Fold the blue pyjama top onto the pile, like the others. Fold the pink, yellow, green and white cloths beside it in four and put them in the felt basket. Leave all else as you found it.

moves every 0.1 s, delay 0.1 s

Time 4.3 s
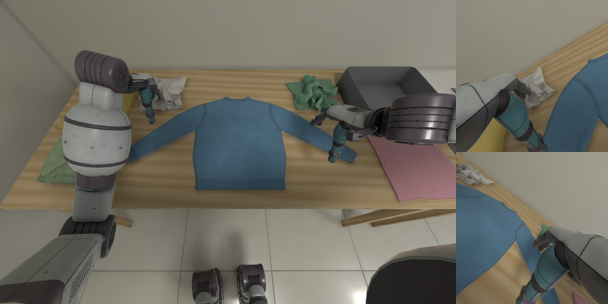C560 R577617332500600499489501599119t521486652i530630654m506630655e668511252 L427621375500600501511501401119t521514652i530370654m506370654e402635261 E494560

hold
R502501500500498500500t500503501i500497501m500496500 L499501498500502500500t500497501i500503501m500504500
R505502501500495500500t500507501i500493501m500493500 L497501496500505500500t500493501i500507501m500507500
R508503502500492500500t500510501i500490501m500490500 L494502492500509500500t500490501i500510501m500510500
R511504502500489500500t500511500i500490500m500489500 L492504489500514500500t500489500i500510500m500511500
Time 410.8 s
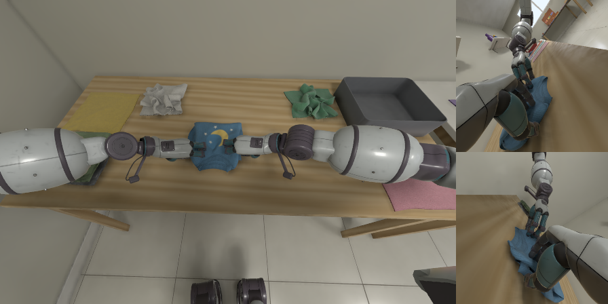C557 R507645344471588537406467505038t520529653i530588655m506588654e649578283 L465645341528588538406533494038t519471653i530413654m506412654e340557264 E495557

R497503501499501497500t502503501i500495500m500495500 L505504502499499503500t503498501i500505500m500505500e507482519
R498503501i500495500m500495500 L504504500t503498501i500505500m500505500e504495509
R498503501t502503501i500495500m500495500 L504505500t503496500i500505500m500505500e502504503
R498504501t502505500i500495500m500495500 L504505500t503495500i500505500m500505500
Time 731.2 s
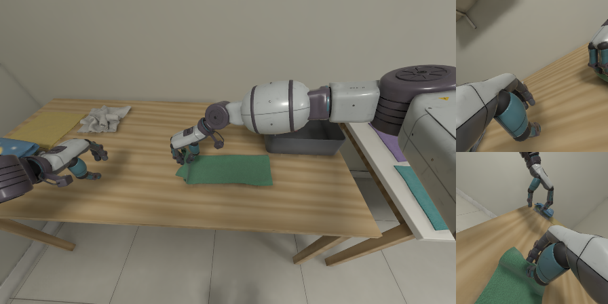C549 R456635358484599499401484496001t522545652i532568654m507565655e592549330 L390617339500597526509526404044t521474653i530410655m506409654e327533211 E500549

hold
hold
hold
R504497501500500501500
R509493501500500502500e513498495
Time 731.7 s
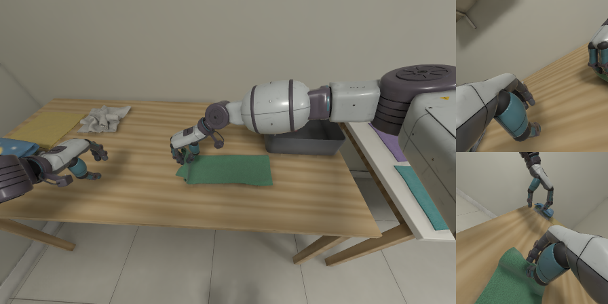C549 R456635358484599499401484496001t522545652i532568654m507565655e592549331 L390617339500597526509526404044t521474653i530410655m506409654e327533211 E500549

R516488500500500503500e520498492
R520484500500500504500e524500490
R522483500500500504500m500488494
R521482501500500504500
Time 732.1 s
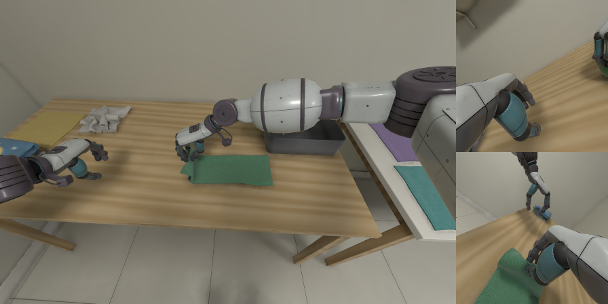C549 R461630359481598499402481496001t522545652i532568654m507565655e599548328 L390618339500597526509526404044t521474653i530410655m506409654e327533212 E500549

R521483501499500504500i498483493
R521483501499500504500
R521483501500500504500
R521483501500500504500t503526490e523500486
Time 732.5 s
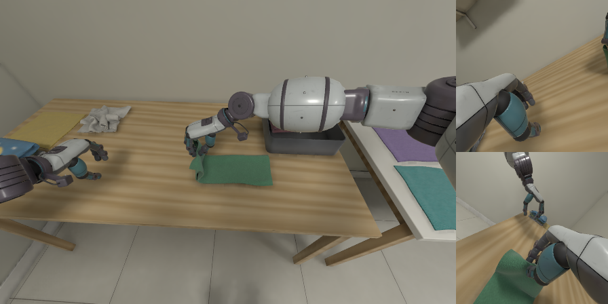C549 R470622359475597499403475497001t521545652i532568654m506565655e611550322 L390617339500597526509526404044t521474653i530410655m506409654e327533211 E500549

R521483500499500504500
R520483501499500504500
R520482501500500504500i497482493
R520482500500500505500
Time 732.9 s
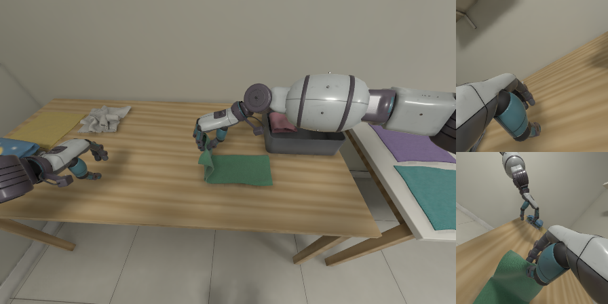C549 R479615360469595499405469497001t521545652i532568654m506565656e620551316 L390617339500597526509526404044t521474653i530410655m506409654e327533212 E500549

R520481500499500506500
R521483501499499506500e518507484
R523488501499499506500t504527490i500482492m501487494e519509482
R525494502500500507500e519514480
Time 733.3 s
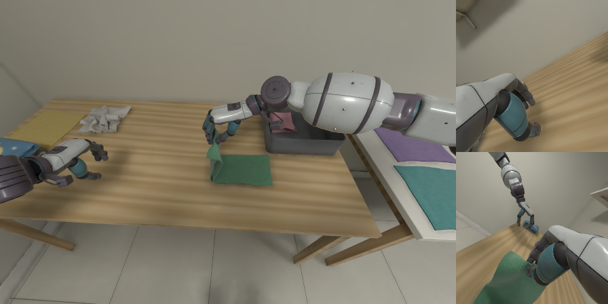C549 R487607360461592499408461496001t521545652i529568655m506565656e629554309 L390617339500597526509526404044t521474653i530410655m506409654e327533212 E500549

R524506501499500506500
R522515501499500505500
R521520501500500504500i499481492
R520521501500500504500
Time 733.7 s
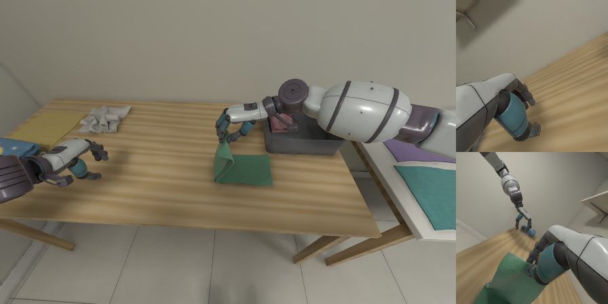C549 R497607360454589498412454497001t521545652i530568655m506565656e636561301 L390617339500597526509526404044t521474653i530410655m506409654e327533212 E500549

R520520500500500504500e509515485
R520520500500500503500
R520520501500500503500
R520520501499500503500
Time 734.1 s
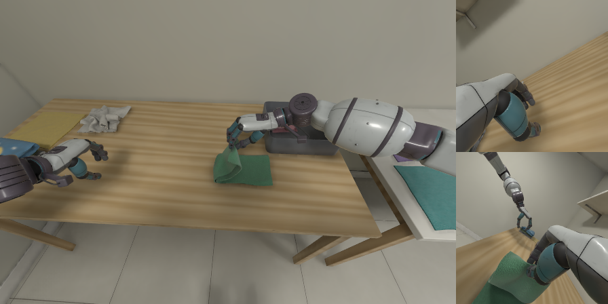C549 R505616360449586499414449496001t520545652i528568655m506565656e640568294 L390617339500597526509526404044t521474653i530410655m506409654e327533211 E500549

R519520500499500503500
R519519501500500503500
R519520501500500503500t504527490e505510488
R520520501500500503500
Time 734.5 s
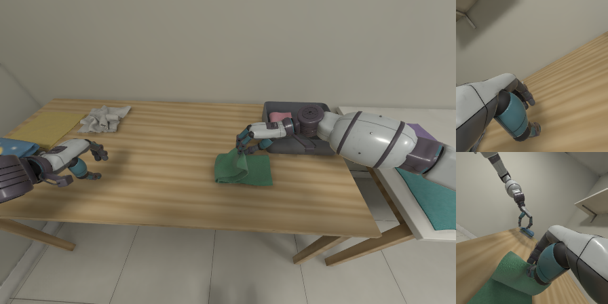C549 R513624361445583498417445496001t520545652i528568655m506565656e642575288 L390617339500597526509526404044t521474653i530410655m506409654e327533211 E500549

R520520500500500503500e503516487
R519520500499500503500e501521485
R519520501m501486493e500519487
R519519501500501502500e500517488
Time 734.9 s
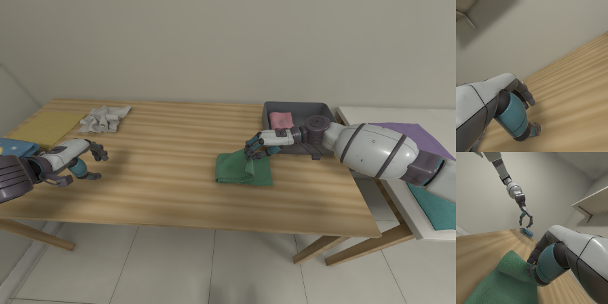C549 R522632361441580498420441497001t520545653i527568655m506565656e643581283 L390617339500597526509526404044t521474653i530410655m506409654e327533211 E500549

R515516500500500502500e500515489
R511511500t504527490e499511492
R505505500500500501500
R502502500
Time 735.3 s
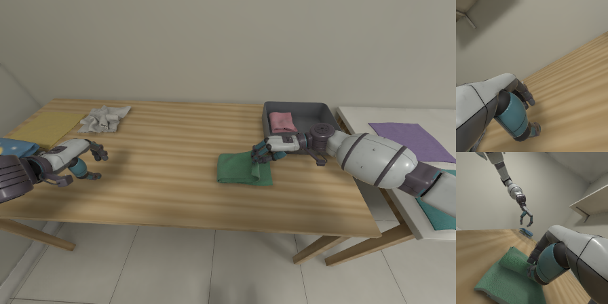C549 R528639361439579498421439497001t520545653i527568655m506565657e643588278 L390617339500597526509526404044t521474653i530410655m506409654e327533211 E500549

hold
hold
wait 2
R502500500
R503501499
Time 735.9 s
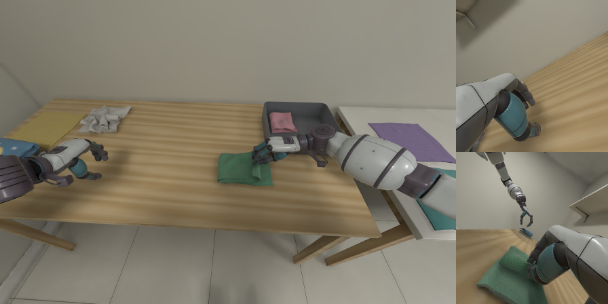C549 R529639361438579498422438497001t520545653i527568655m506565657e643588278 L390618339500597526509526404044t521474653i530410655m506409654e327533212 E500549

R505501498
R506501497
R507501497
R507502498
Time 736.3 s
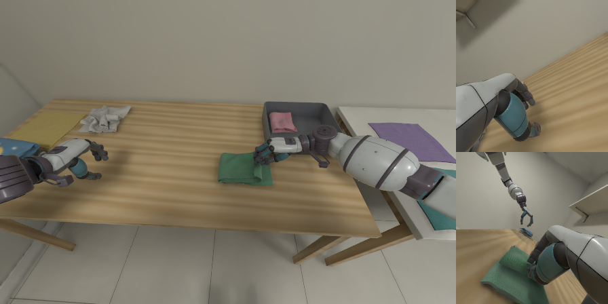C549 R531640360438579498421438497001t520545653i527568655m505565657e644588277 L390618339500597526509526404044t521474653i530410655m506409654e327533212 E500549

R506502499
R505502499
hold
hold
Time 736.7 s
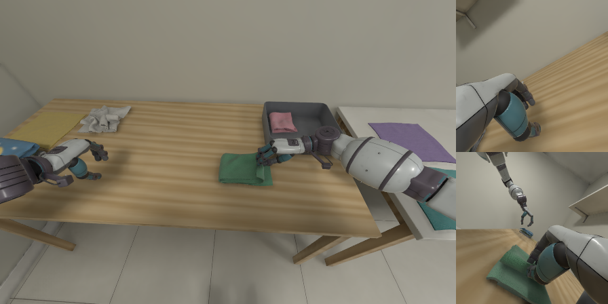C549 R533640360438579498422438497001t520545653i527568655m505565657e645588275 L390618339500597526509526404044t521474653i530410655m506409654e327533212 E500549

hold
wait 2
Rt504524491i502483493m501489493
Rt502510496i502496497m500501497
Rt501493500i502511500m500513500
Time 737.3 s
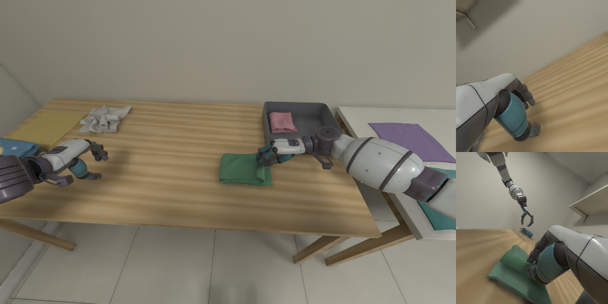C549 R533640360438579498421438497001t521545653i530568655m505565656e645588275 L390618339500597526509526404044t521474653i530410655m506409654e327533212 E500549

Rt500487501i500515500m501516499
Rt500485501i500514500m501515498
Rt500490501m500509499
Rt500497500i500502500m500504500
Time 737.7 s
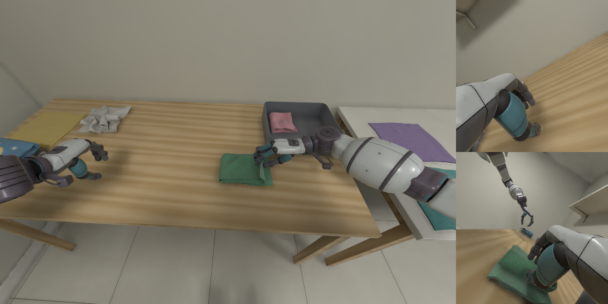C549 R533640360438579498422438497029t521533653i530583655m506582654e645588275 L390618339500597526509526404044t521474653i530410655m506409654e327533212 E500549

Rm500501500
Rt500501500
R501499500i500499500
hold
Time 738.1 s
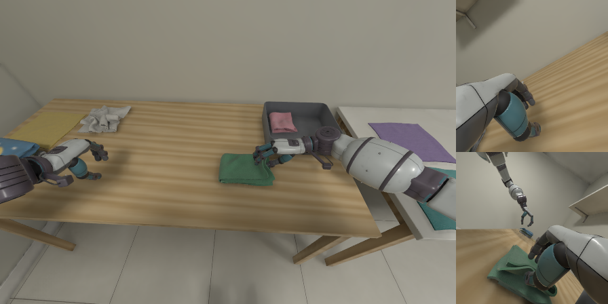C549 R533640360438579498422438497031t521532653i530584655m506584654e645588275 L390618339500597526509526404044t521474653i530410655m506409654e327533212 E500549

R501498500
hold
R501499500
R501499500
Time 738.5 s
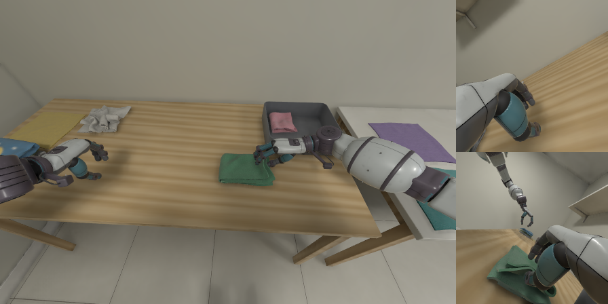C549 R534640360438579498422438497031t521532653i530583655m506584654e645588275 L390618339500597526509526404044t521474653i530410655m506409654e327533212 E500549

R501499500
R501499500
R501499500
hold
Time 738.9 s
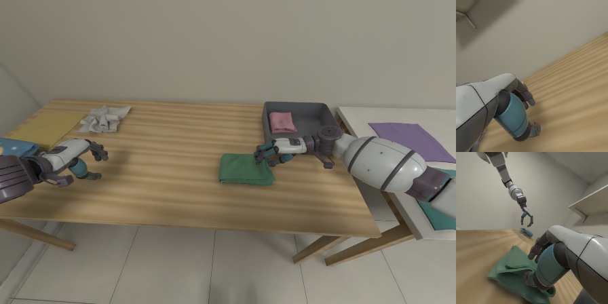C549 R534639360438579498422438497031t521532653i530583655m506584654e646587275 L390618339500597526509526404044t521474653i530410655m506409654e327533212 E500549

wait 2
R505499500
R511499500
R518497501500500499500e507492496
R521494501e508489495
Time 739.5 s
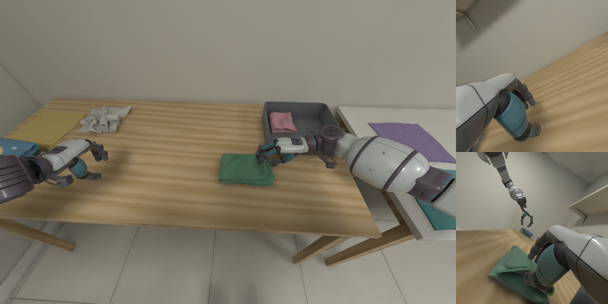C549 R537639360438579498421438497031t521532653i530583655m506584654e647587274 L390618339500597526509526404044t521474653i530410655m506409654e327533212 E500549

R522490501500500498500
R518488500500500496500
R510486500500500494500
R502484500500500492500
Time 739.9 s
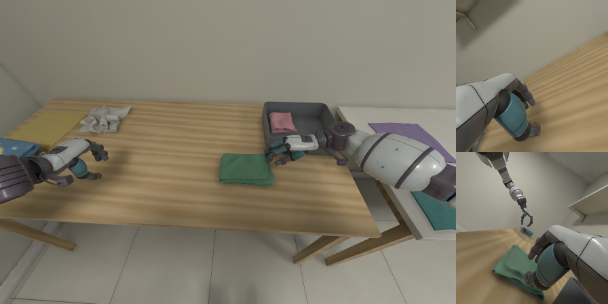C549 R545636360441581498419441497031t521532653i530583655m506584654e650582272 L390618339500597526509526404044t521474653i530410655m506409654e327533212 E500549

R497483500500500491500
R497481500500500491500
R497482501500500491500
R496484501500500492500e502483507
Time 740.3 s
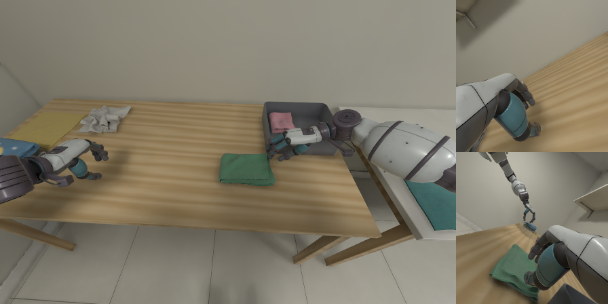C549 R546629360451587498413451497031t521532653i530583655m506584654e652575273 L390618339500597526509526404044t521474653i530410655m506409654e327533212 E500549

R492485501500500492500e500484510
R489486503501500492500
R484487505501500492500
R481488507500500491500
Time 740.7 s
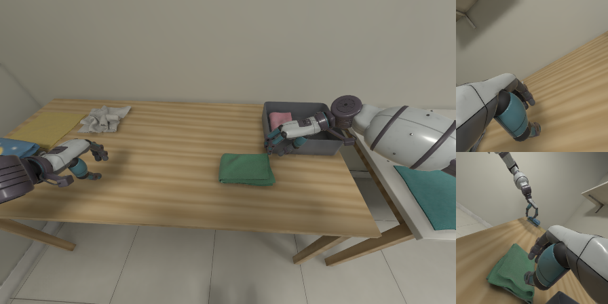C549 R543623361463593499407462497031t521532653i530583655m506584654e652569277 L390618339500597526509526404044t521474653i530410655m506409654e327533212 E500549

R478488509500500491500
R476490509500500492500
R480492508500500493500e488491521
R485494506500500495500e490491517
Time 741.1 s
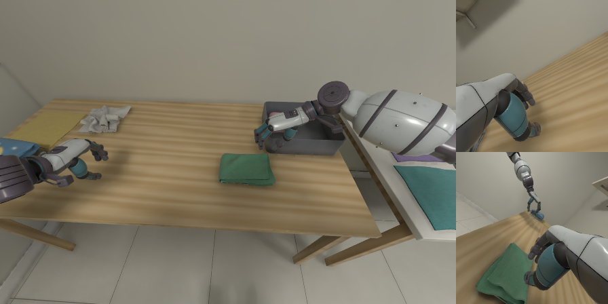C549 R535618364475597499403475497031t521532653i530583655m506584654e647566286 L390618339500597526509526404044t521474653i530410655m506409654e327533212 E500549

R492496503
R497499501
hold
hold
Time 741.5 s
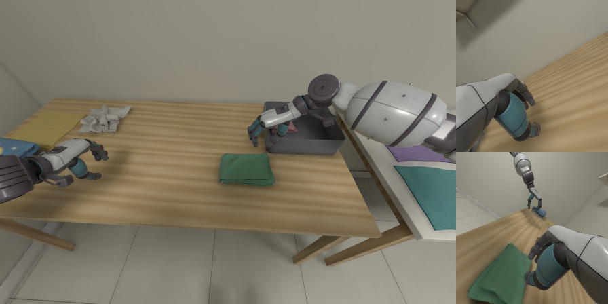C549 R531617366479598499402479496031t521532653i530583655m506584654e644564290 L390618339500597526509526404044t521474653i530410655m506409654e327533212 E500549

R491501497500500498500t500498500i500502500m500502500
R480502495500501496500t500495500i500506500m500505500
R468504493500502494500t500492500i500509500m500508500
R462507492500503492500t500493500
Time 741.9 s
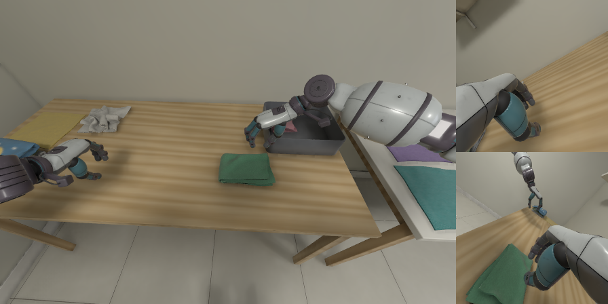C549 R527617365482598499402482497035t521531653i530585655m506586654e643563292 L390617339500597526509526404044t521474653i530410655m506409654e326533212 E500549

R461511491500503491500e479494525
R463514492500503491500e478493525
R466516494501503492500e476496524
R469518495501502492500e475499523
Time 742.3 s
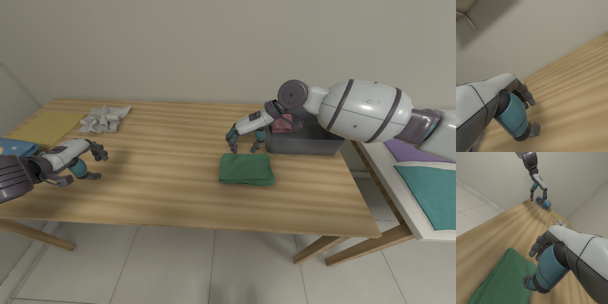C549 R512622361495600499400495502048t521524653i530592655m506592654e634561303 L390618339500597526509526404044t521474653i530410655m506409654e327533212 E500549

R472520496500502492500
R475521498500502492500
R477525499500501493500
R481529500500500493500
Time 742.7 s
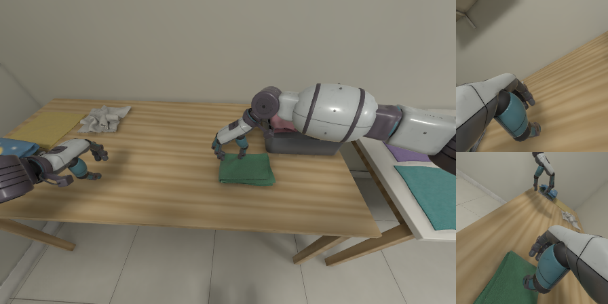C549 R500630360507600499400507505048t521524653i530592655m506592654e623562312 L390617339500597526509526404044t521474653i530410655m506409654e327533212 E500549

R486527501500500495500e480506512
R491520501501500497500
R496510501501500498500
hold
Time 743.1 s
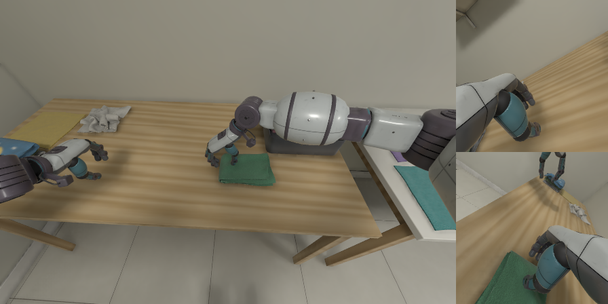C549 R494641360515599499401515505048t521524653i530592655m506592654e614565317 L390617339500597526509526404044t521474653i530410655m506409654e327533211 E500549

hold
hold
R500503500
R500505500
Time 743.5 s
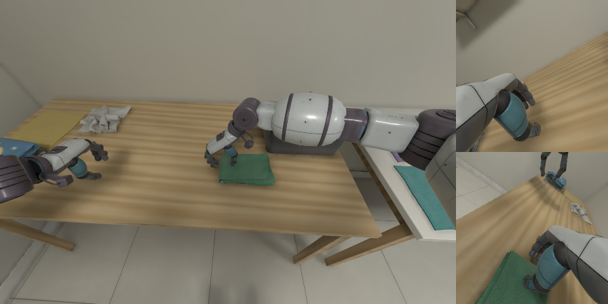C549 R494642360516599500401516505048t521524653i530592655m506592654e613565318 L390617339500597526509526404044t521474653i530410655m506409654e327533212 E500549

R500507500
R500508500
R500510500
R500510500
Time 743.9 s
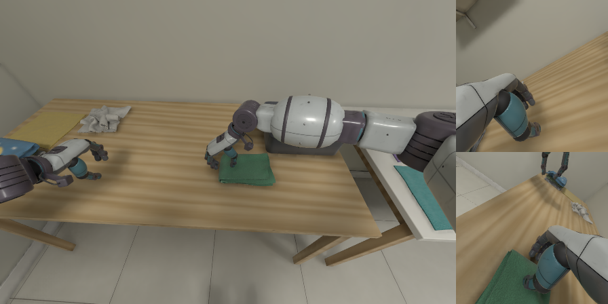C549 R494645360516599500401516505048t521524653i530592655m506592654e613566317 L390617339500597526509526404044t521474653i530410655m506409654e327533212 E500549

R500508500
R500505500
R500503500
hold
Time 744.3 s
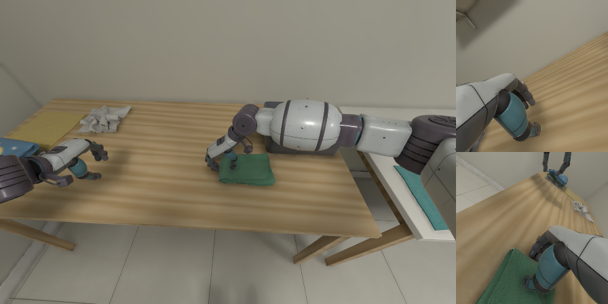C549 R494648360516599500401516505048t521524653i530592655m506592654e612568317 L390617339500597526509526404044t521474653i530410655m506409654e327533211 E500549

hold
R501502500t500503500i500498500m500499500
R502502500500500499500t500506500i500495500m500496500
R503502500
R503502500500500498500t500505500i500495500m500496500
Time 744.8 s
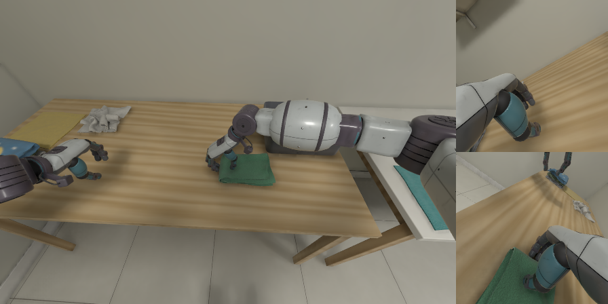C549 R494648360517599500402517505043t521526653i530590655m506590654e612568317 L390617339500597526509526404044t521474653i530410655m506409654e327533212 E500549

R502502500t500505500i500495500m500496500
R502502500499500498500t500504500i500495500m500496500
R503502500t500505500i500495500m500496500
R503502500500500498500t500505500i500495500m500496500
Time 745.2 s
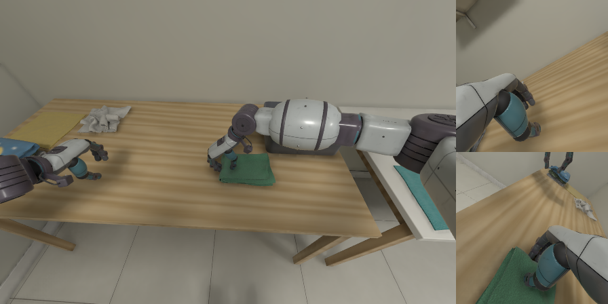C549 R495648360519598499402519505034t521530653i530584655m506585654e612567318 L390617339500597526509526404044t521474653i530410655m506409654e327533212 E500549

Rt500505500i500495500m500496500
R502502500500500499500t500505500i500495500m500495500
R503503499500500499500t500506500i500494500m500495500
R503503499500500498500t500506500i500494500m500495500
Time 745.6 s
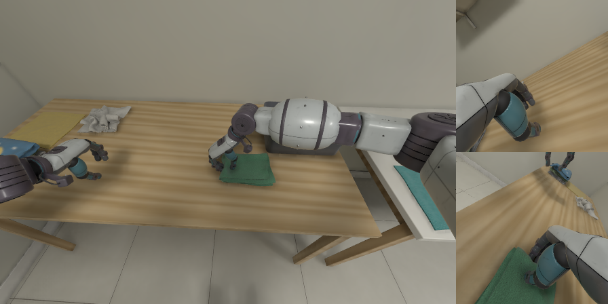C549 R496648360521598499402521505025t521534654i530579655m506581654e612567318 L390617339500597526509526404044t521474653i530410655m506409654e327533212 E500549

R503503500t500507500i500494500m500495500
R503503500499500499500t500504499i500493499m500495499
R503503499499500498500t500502499i500492499m500494500
R503504499i500492499m500494500
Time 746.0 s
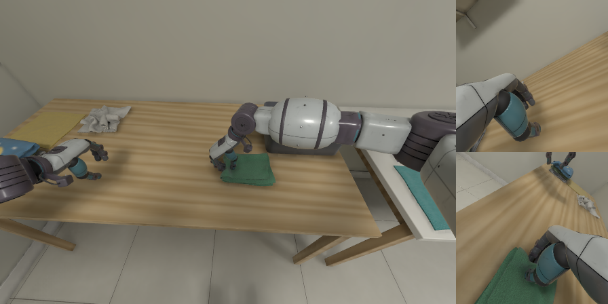C549 R498648360523597499403523505018t521537654i530574655m506577655e612566318 L390617339500597526509526404044t521474653i530410655m506409654e327533212 E500549

R503504500500500499500i500492499
R504503500500500499500i500496499m500494499
Ri500498499m500494499
R502503499500500499500m500494499
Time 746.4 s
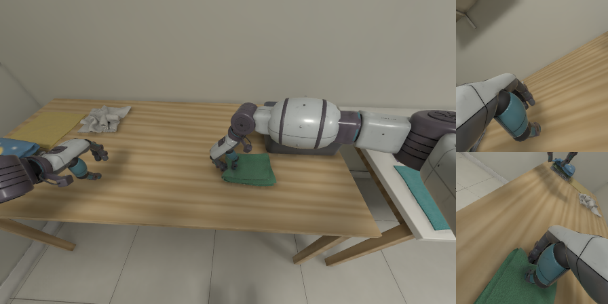C549 R498648360525597499403525505015t521535654i530570655m506572655e611566319 L390617339500597526509526404044t521474653i530410655m506409654e327533212 E500549

Rm500494499
Rt501509498i499494498m500497498
Rt502520495i499487496m500495497
R501503500t503530490i499481492m500492495
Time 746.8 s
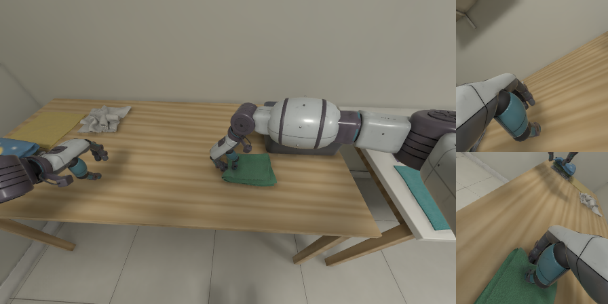C549 R499648360526597499404526505014t521535654i530569655m506569655e611566319 L390617339500597526509526404044t521474653i530410655m506409654e327533212 E500549

Rt503532489i499481492m500491495
Rm501491496
hold
R500502500
R500499500500500501500e503497499
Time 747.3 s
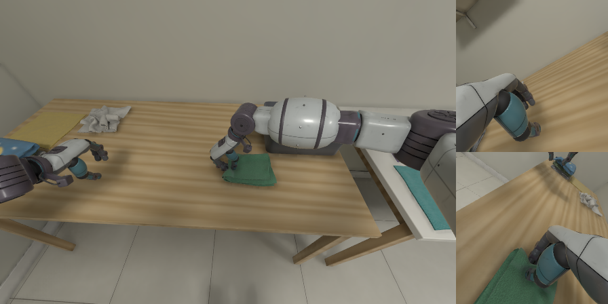C549 R499648360526596499404526506009t521538653i529567654m506568654e611566319 L390617339500597526509526404044t521474653i530410655m506409654e327533212 E500549

R502495500500500503500i500482492m500491496e505496498
R504489500500500504500
R506484500500500505500
R508481500500500505500t504530490
